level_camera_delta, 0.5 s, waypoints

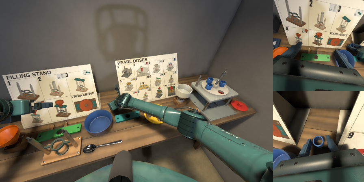R -148 547 487, -46 70 55, 77 1 63, 49. L -422 354 298, -11 71 69, 99 1 15, 110. Base. Camera 579, 0 67 74, 100 0 0

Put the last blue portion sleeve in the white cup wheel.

R500499500500500500472 L500500500 B500500500
